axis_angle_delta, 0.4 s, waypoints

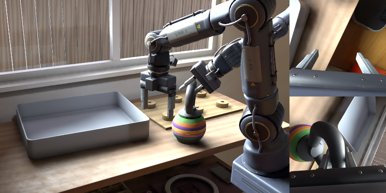R 412 224 200, 57 46 -68, 46 51 73, 29. L 317 405 195, 0 0 -100, -94 -35 0, 96. Base. Camera -602 972 629, 82 -46 -34, -49 -87 2

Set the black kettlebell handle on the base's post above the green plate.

right position: 0.1 -0.3 -0.2; rotation: -0.06 0.99 -0.11 1.1; gripper: 0.0
left position: 0.0 -0.1 0.1; rotation: -0.51 0.04 -0.86 0.8
base: 0.0 0.0 0.0
